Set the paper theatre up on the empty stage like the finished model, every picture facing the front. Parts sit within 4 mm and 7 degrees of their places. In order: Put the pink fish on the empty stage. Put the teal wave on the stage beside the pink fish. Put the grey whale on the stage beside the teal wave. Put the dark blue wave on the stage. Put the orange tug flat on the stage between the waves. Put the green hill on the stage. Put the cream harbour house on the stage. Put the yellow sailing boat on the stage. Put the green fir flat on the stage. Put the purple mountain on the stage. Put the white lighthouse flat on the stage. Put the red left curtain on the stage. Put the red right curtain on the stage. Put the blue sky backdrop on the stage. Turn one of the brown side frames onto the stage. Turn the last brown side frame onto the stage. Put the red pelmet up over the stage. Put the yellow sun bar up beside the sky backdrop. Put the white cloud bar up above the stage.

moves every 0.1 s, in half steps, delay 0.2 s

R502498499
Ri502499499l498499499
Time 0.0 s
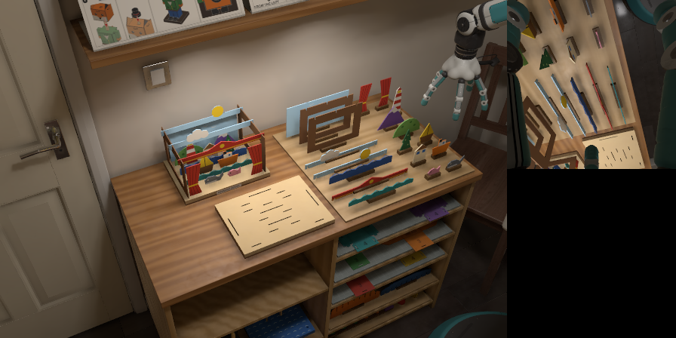C541 R643728583500600500426500433158t500410647i585472647m553573647r447573647l415472647e685614507

Ri510497495l490497495
Ri519494489l481494489
Ri518494489l482494489
Ri516495489l484495489
Ri512496490l488496490
hold
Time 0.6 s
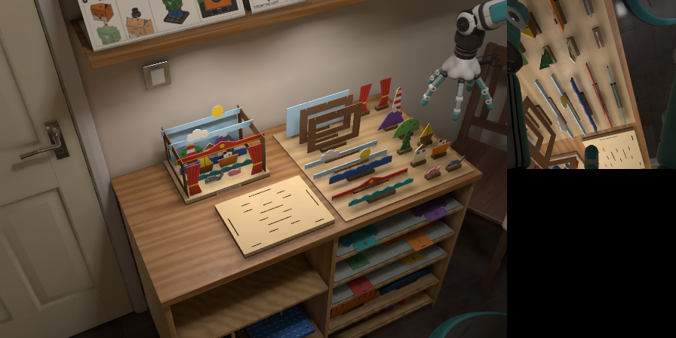C541 R643728583500600500426500433158t500410647i603467637m553573647r447573647l397467637e685614507

Ri505499496l495499496
hold
R508488492500508500500t500504500i501500500m498497500r502497500l499500500
R515470481500518500500t500507500m496494500r504494500
R526466468500532500500t500510500m494492500r506492500
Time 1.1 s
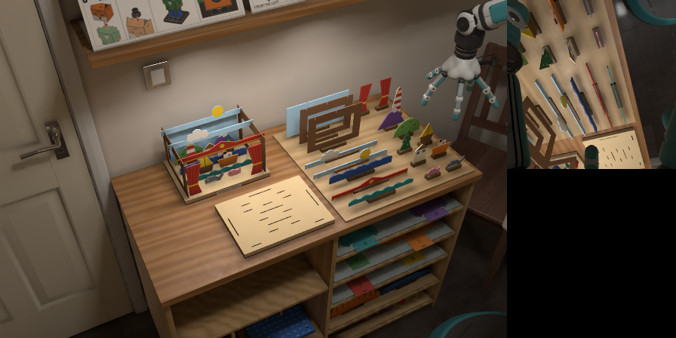C541 R644728583500600500425500433158t500410647i613464629m553573647r447573647l387464629e685614507

R537480454500548500500t500511500m494491500r506491500
R538502450500556500500t500509500m494491500r506491500
R533522453500558500500t500507500m494491500r506491500
R529534463500558500500t500505500m493491500r507491500
R525540470498558501500t500505500m493491500r507491500
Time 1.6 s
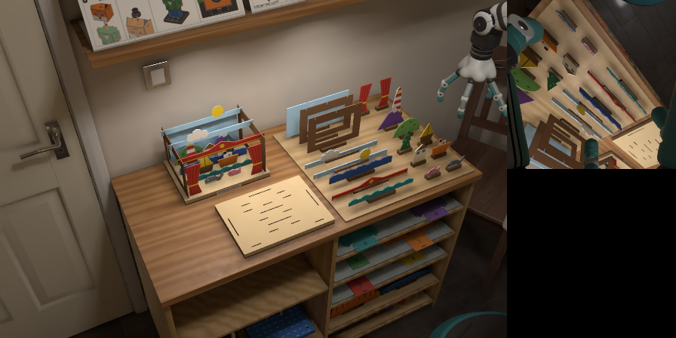C541 R651725573500600500405500468134t500425647i613464629m544560647r456560647l387464629e692611496

R522544473498558501500t500506500m493491500r507491500
R520548476500558500500t500507500m493491500r507491500
R519550478500560500500t500508500m493491500r507491500
R517552481500560500500t500508500m493491500r507491500
R517556481500558500500t500509500m493490500r507490500
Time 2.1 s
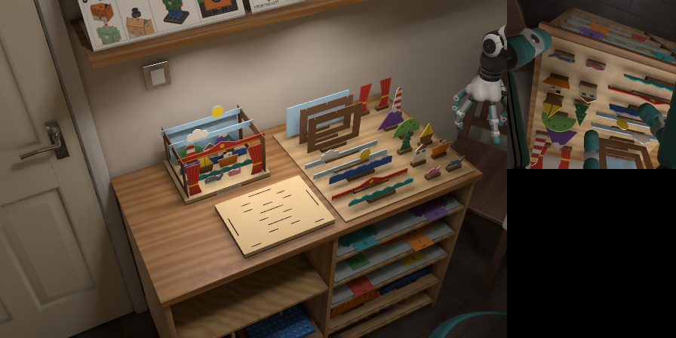C541 R657737565500600500403500524106t500434647i613464629m534547647r466547647l387464629e693610494

R517562479500556500500t500509500m493490500r507490500
R515562481500550500500t500509500m493490500r507490500
R515554486500536500500t500509500m493490500r507490500
R510536491500522500500t500510500m493490500r507490500
R505514495t500511500m493490500r507490500
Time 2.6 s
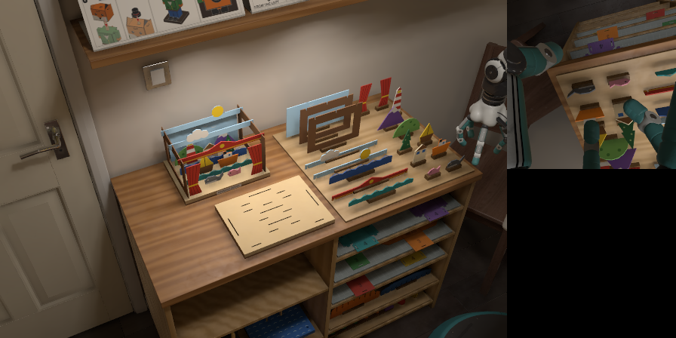C541 R661754559500600500428500569074t500447647i613464629m524534647r476533647l387464629e690612501

Rt500511499m493490499r507490499
Rt500511499m493490499r507490499
Rt500511500m493491500r507491500
Rt500512500m497496500r503496500
Rt500511500m497496500r503496500
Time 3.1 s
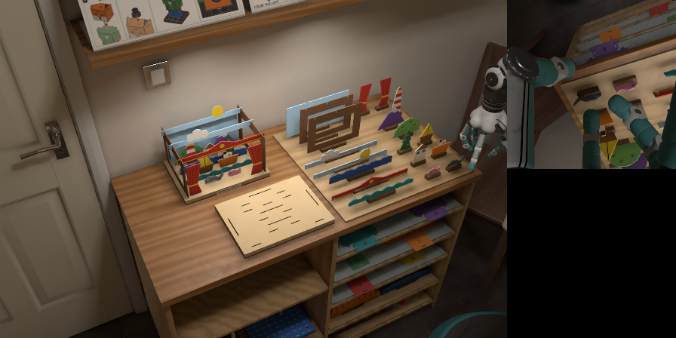C541 R662757558500600500433500574041t500463646i613464629m514520647r486520647l387464629e688613504

R502498501t500511500
Rt500504499m499498499r501498499
Rt500507496i499500501m495493496r505493496l501500501
Rt500501500i500499500m500499500r500499500l500499500
Rt500502501m501501501r499501501
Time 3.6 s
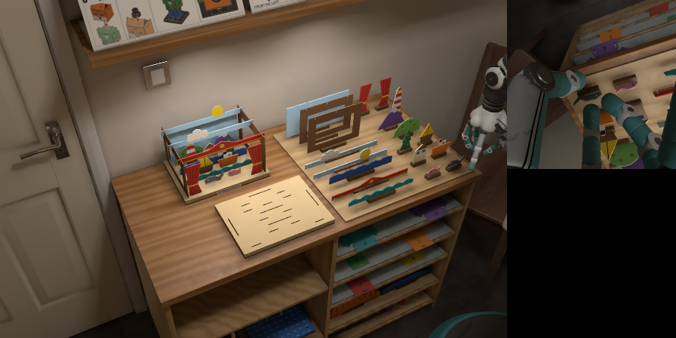C541 R662757559500600500433500574023t500478646i613464629m511514646r489514646l387464629e688613504

Ri500500499m502503502r498503502l500500499
Rt500501500m499500500r501500500 B501501499
Rt500508496i499501501m495494496r505494496l501501501 B507507492
Rt500502500i502499498m500501500r500501500l498499498 B517516481
Rt500502499i503499497m499498499r501498499l497499497 B527526470
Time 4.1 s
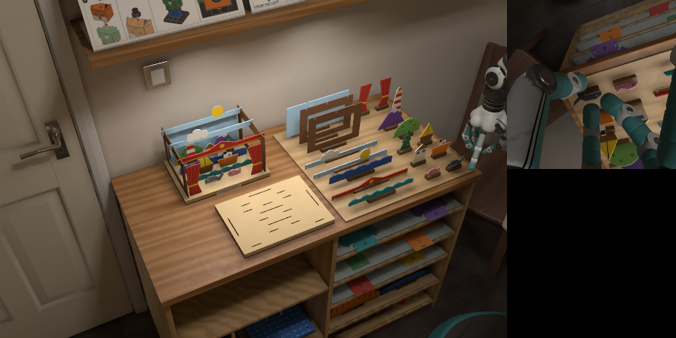C541 R662757559500600500433500574019t500480646i610464632m510514646r490514646l390464632e688613504

Rt500497502i505498495m503504502r497504502l495498495 B535533462
Ri504499496l496499496 B541538456
B544540453
Rt500500501 B543539453
Ri504499496 B540535457
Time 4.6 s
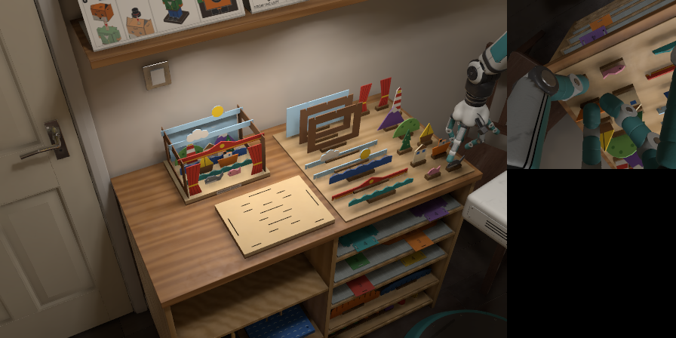C541 R650757567500600500444500583019t500482646i610464632m510514646r490514646l390464632e671613508

Rl496499496 B534530463
B525523472
Ri503499497 B515515482
hold
Rl497499497
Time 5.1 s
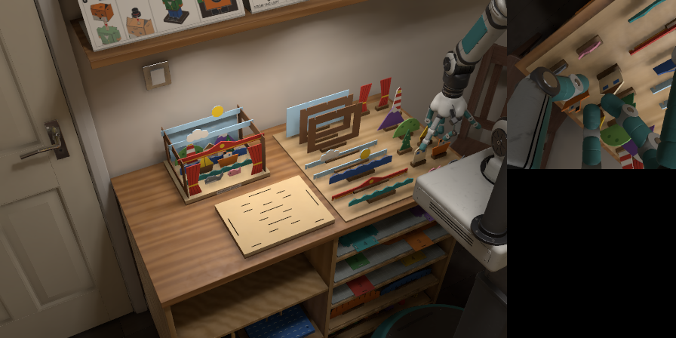C541 R639757578500600500456500590020t500482647i611464631m510515646r490515646l389464631e650613517

hold
hold
hold
Rl498499498
hold
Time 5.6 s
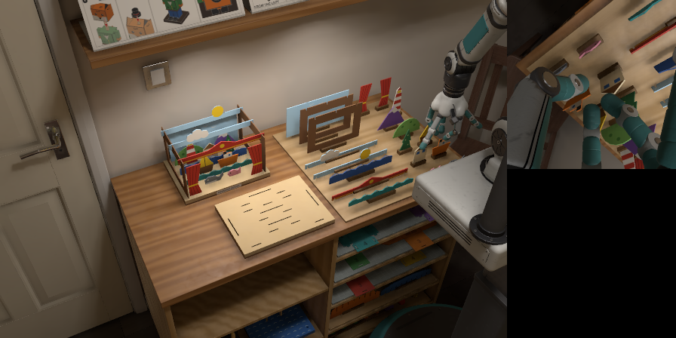C541 R639757578500600500456500590020t500482647i612464630m510515646r490515646l388464630e649613518

hold
Rl500500499
R502504499
R502516499e500516500
R502524499l497499497e501528496
R501520498l496499496e501526496
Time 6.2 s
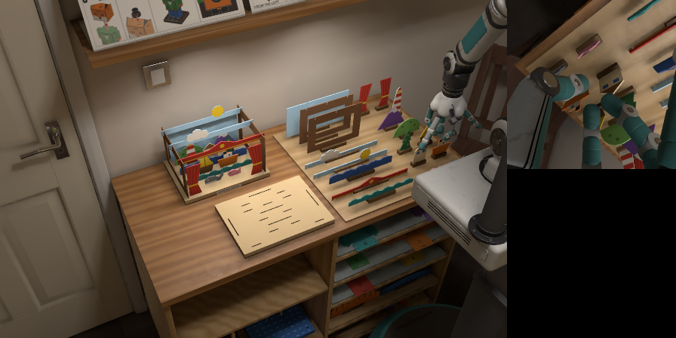C541 R639757578500600500456500590020t500482647i612464630m510515646r490515646l389464631e649613518

R502508499l496499496e499512498
Rl496499496
hold
hold
hold
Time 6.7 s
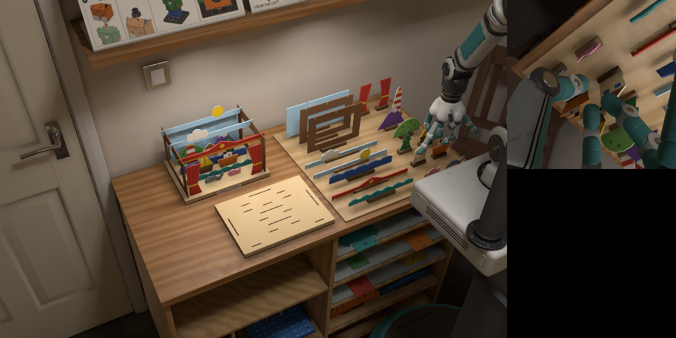C541 R639761578500600500456500590020t500482647i612464630m510515646r490515646l389464631e649617518

R501512498l497499497
R502528499
R501556504
R502580506l498499498
R503588503
R504584499
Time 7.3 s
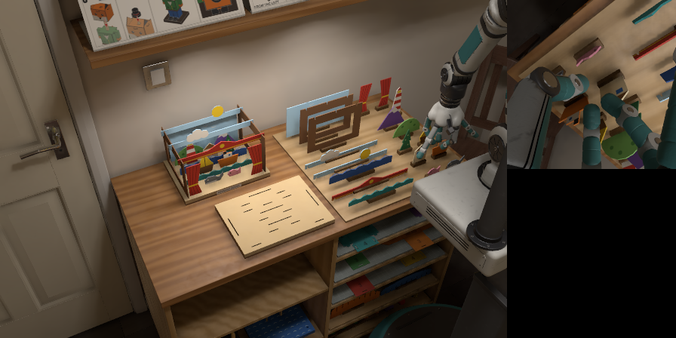C541 R639768578500600500456500590020t500482647i612464630m510515646r490515646l388464630e648620525

R503566497502502499500l500500499
R503544497
R501522498
Rl497499497
Rl496499496
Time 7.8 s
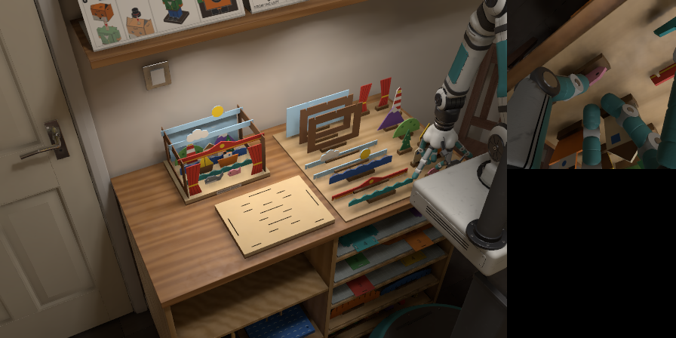C541 R639789579500600500457500590020t500482647i612464630m510515646r490515646l389464631e645630545

Rl496499496
Rl496499496
hold
R503498497
R507496494
R509496493500498500500
hold
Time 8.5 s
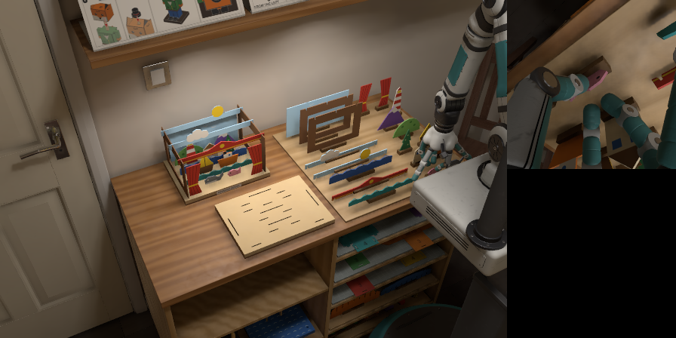C541 R639790579500600500457500590020t500482647i612464630m510515646r490515646l389464631e645631545

hold
hold
R500512500t500504500i501500499m498497500r502497500l498499498
R500526500t500505500m497496500r503496500
R502526499t500505500
R502520499t500505500m497496500r503496500
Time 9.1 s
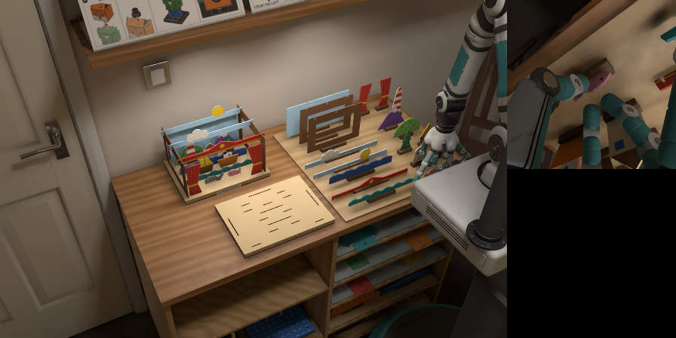C541 R640790578500600500456500590019t500483647i612464630m510514647r490514647l389464631e645631546

R502510499t500505500i502499498m497496500r503496500
R501504498t500505500m497496500r503496500
R501500498t500505500m497495500r503495500
Rt500505499m496494501r505494501
Rt500503498m498498498r503497499l499500499
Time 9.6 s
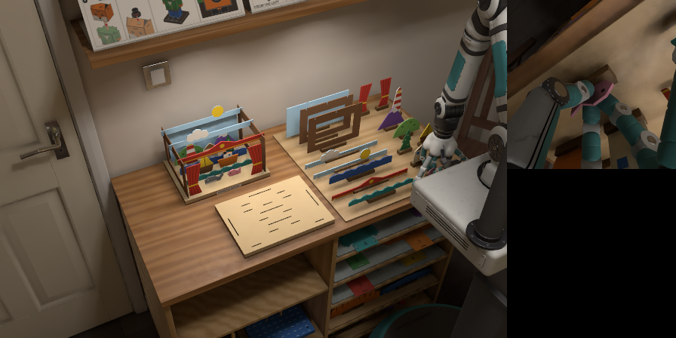C541 R640795578500600500456500590005t500491647i611464631m507509647r493509647l388464630e644635551

Rt500506496i499500500m496495495r504495495l501500500
R501490498t500510494i496501503m494493492r506493492l504501503
R501480498t500510494i493502506m493492493r506492493l506502505
R501466498t500510494i494502505m493491494r507492494l506502505
R497452497i496501503r507491494l504501503
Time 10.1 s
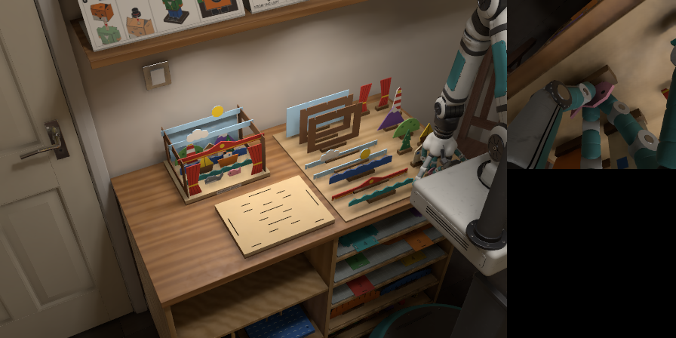C541 R640795578500600500456500590002t500493647i610464632m507508648r494508648l390464632e644634550

R475438486i497501502l502501502
R450432477501500502500
R421444462
R397460452
R388476448i502499498l501500501
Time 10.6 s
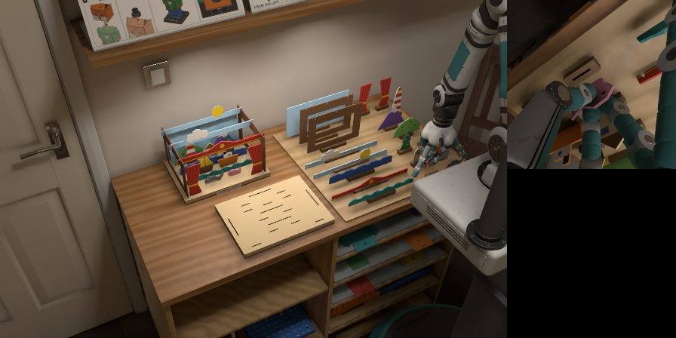C541 R634781576500600501456500590002t500494646i598468641m506508648r494508648l400467640e643625535

R385490447
R383498448501500502500
R383500446
R383502446
R382506448
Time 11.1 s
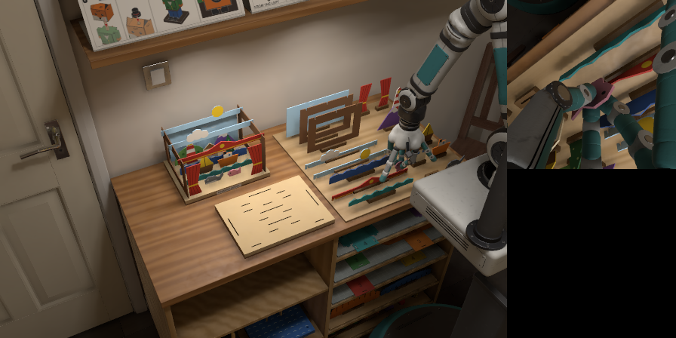C541 R604775562501600501456499590002t500494646i595469643m506508647r494508648l401468641e631622523

R383508448501500504500m492491493r506492494
R383508448
R383506448
R382508448
R382512448
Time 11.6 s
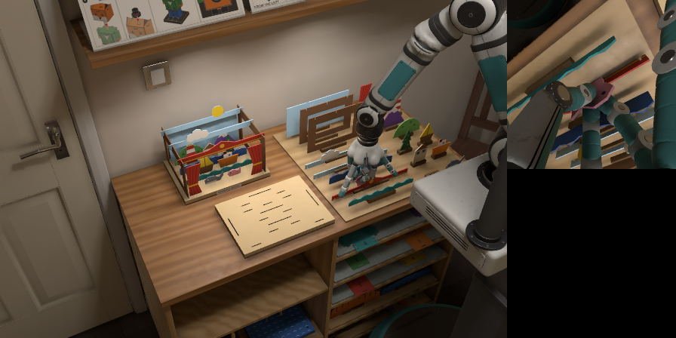C541 R571776548500600503456498590001t500494646i595469643m506508647r494508648l402468641e615626518

R383514448
R388520448501500502500
R393528451501500504500
R412538460
R436546472
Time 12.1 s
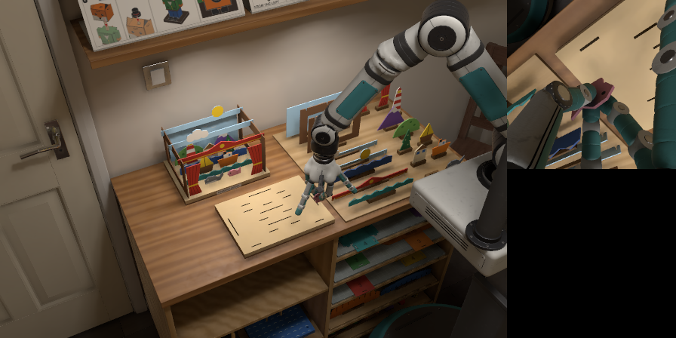C541 R538780533500600503456497590001t500494646i595469643m506508647r494508647l402468641e597636512

R465544485
R488534493
R499518498
R502504499r506493495
hold
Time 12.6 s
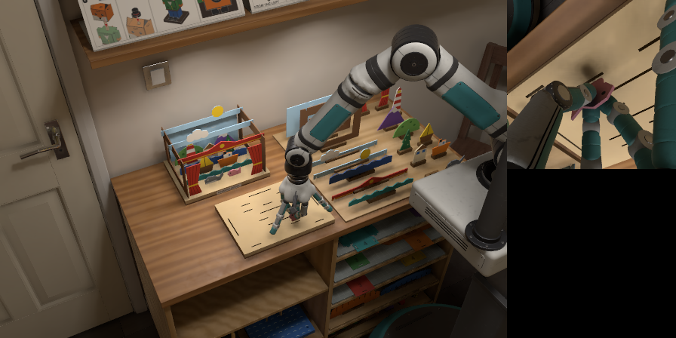C541 R522791527499600503456497590001t500494646i595469643m506508647r494508647l402468641e585648510

hold
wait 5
R504500499
R502504499
R502508501
R502510501
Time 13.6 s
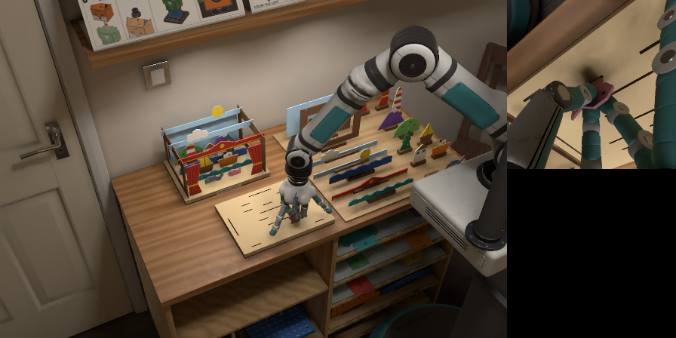C541 R522792527498600503456497590002t500494646i595469643m506508647r494508647l402468641e584648511

R502508499
R501508498502500499500
R503508497t499510494m491490493r506494496
R504508499
hold
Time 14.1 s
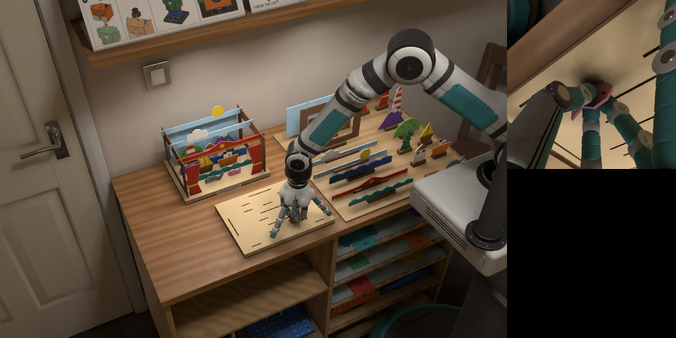C541 R522795527499600503456496590002t500494646i595469643m506508647r494508647l402468641e583651511

hold
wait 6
Rt499506496i503499498m495494495r504496497
Rt500501499i501500500m499499499r501499499l499500500
Rt500499500m500501500r500501500
Rm500501500r499501500
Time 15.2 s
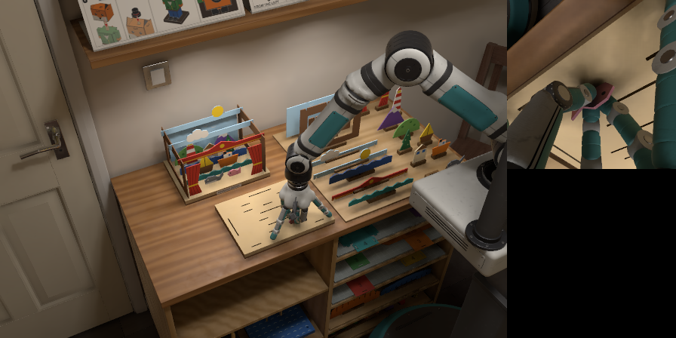C541 R522796527499600504456496590002t500494646i595469643m506508648r493508648l402468641e582651511

Rt500499500m500501500
Ri499500500m501501500r499501500l501500501
Rt500495500i503499498m502503500r498503500l498499499
Rt500491499i510497493m504505499r497505499l492497494
Rt500490500i512496492m504506499r496506499l490497492
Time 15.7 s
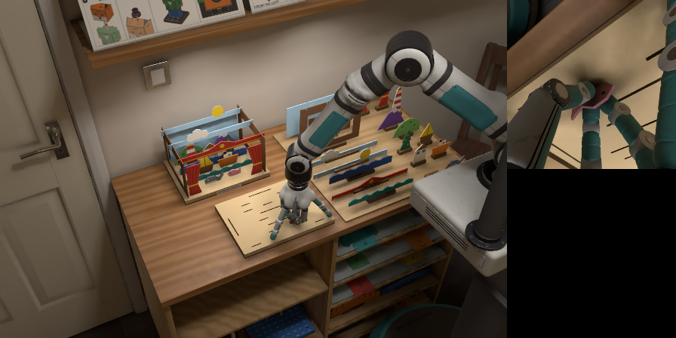C541 R522796527499600504456496590006t500492646i595469643m507510648r492510648l402468641e582651511

Rt500494500i513496490r497504499
Ri509497492m501502500r499502500l495499496
Ri506498494
R502490499l496499497
R502474499i503499498
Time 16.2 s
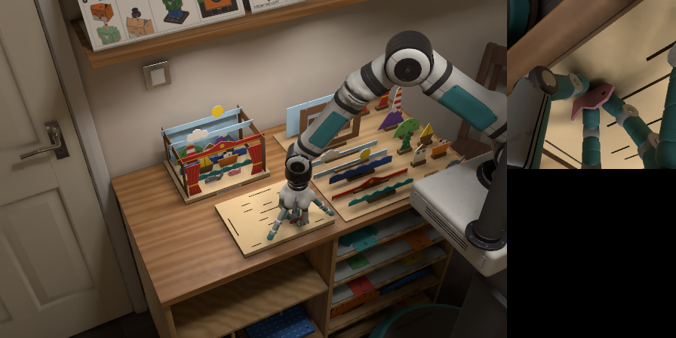C541 R522796527499600504456496590021t500482646i608465633m511515647r489515647l395466636e582651511

R506456500i502499498l496499497
R518442505i504499496l496499496
R537436513i503499497l496499496
R565440523
R589454535498500499500l495498496
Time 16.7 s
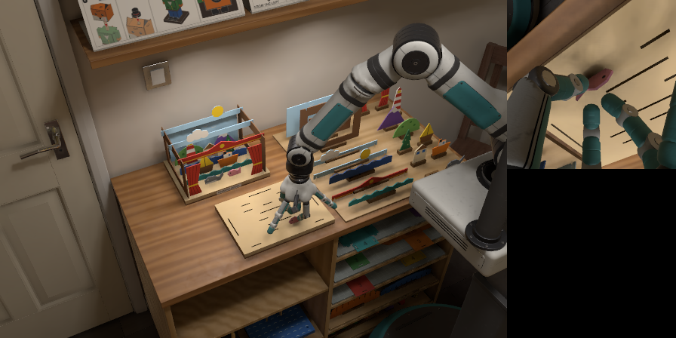C541 R524788527499600504456496590021t500482646i610464632m511515647r489515647l391465633e587645510

R603474542i501500499
R610492544
R612504543498500499500
R612512543
R610518544497500497500
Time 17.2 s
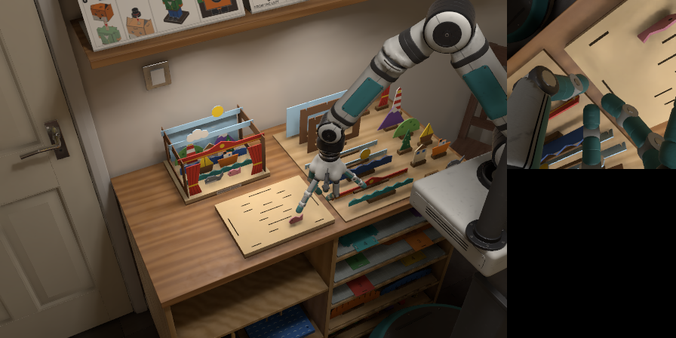C541 R548778537498600502456497590021t500482646i612463629m511515647r489515647l388464630e603632514

R608522544
R608526542
R601526540
R586522534
R570518526
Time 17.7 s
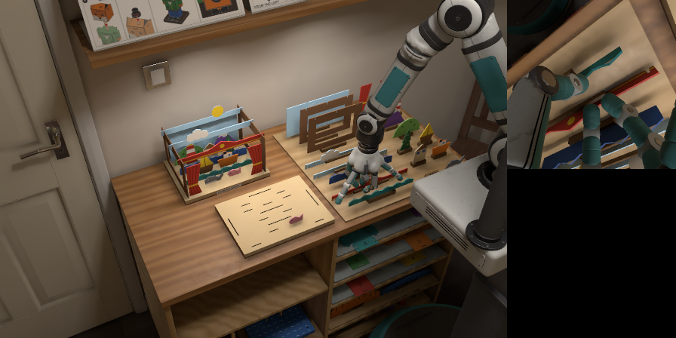C541 R578784549500600500456500590021t500482646i613463629m511515647r489515647l387464629e613629524

R551516519
R532512512
R514504506
hold
R502498499
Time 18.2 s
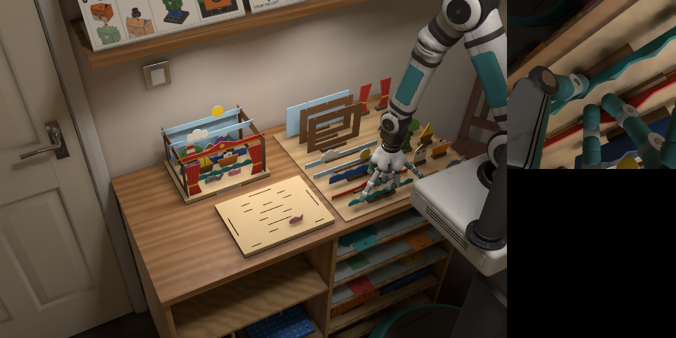C541 R595789556500600500456500590021t500482646i613463629m511515647r489515647l387464629e618630532

hold
R502504499t500502501m498497500r502497500
R502516499t500504501m497496500r503495500
R502524499t500505500m497495500r503495500
R502524499t500506500m497495500r504495500
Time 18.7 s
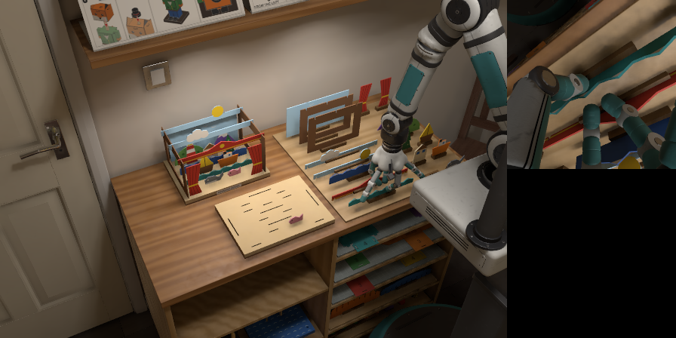C541 R595790556500600500456500590020t500482646i613463629m510515647r489515647l387464629e617631532

R502516499t500506500m497495500r504495500
R502508499t500505500m496495500r504495500
Rt500506500m495494501r505494502
Rt500504499m495494501r505494501
Rt500505497i498501502m496496496r505495495l502500501
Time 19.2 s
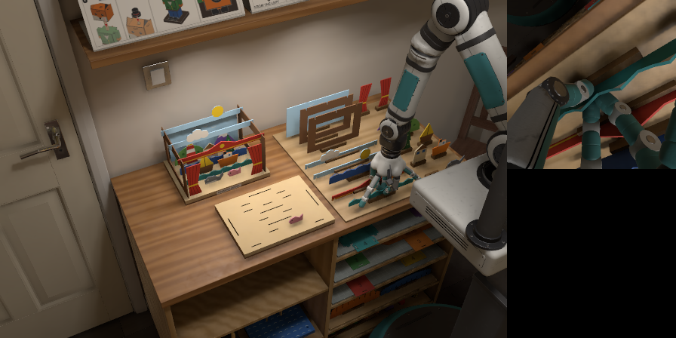C541 R595795556500600500456500590005t500490647i613463629m507508648r493508648l387464629e614635536

Rt500508494i495502504m494493492r506493491l506502505
R503498497t500511492i494502505m493492490r507492489
R504488499t500509494i494502505r507492492l506502505
R504474499i494502505l506502505
R501460498t500507496i494502505l506502505
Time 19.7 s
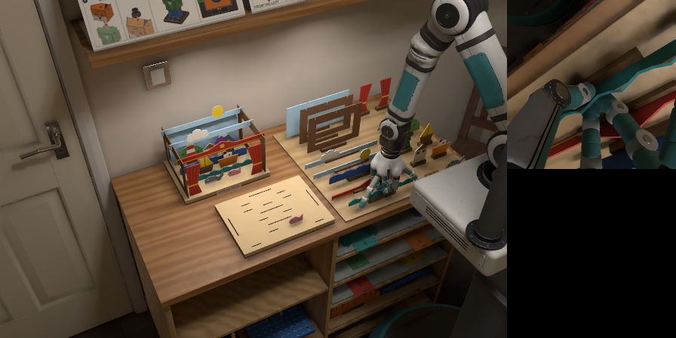C541 R595795556500600500456500590001t500493646i609465632m506507648r494507648l391465633e614634536

R490446494i494502504l506502504
R463436487i494502504m494492494l506502504
R433436477i493502504l506502504
R403450467i493502504r507491493l507502504
R385468462i493502504l507502504
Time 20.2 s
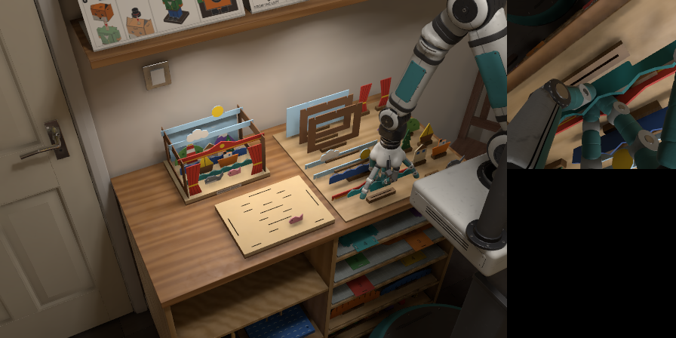C541 R591783555500600500456500590001t500493645i600468639m506508647r494508648l400468639e620627527

R378484459i494502503l506502503
R376492458501500502500i495502503l505502503
R374496459
R374498459501500504500
R376500458503500503500
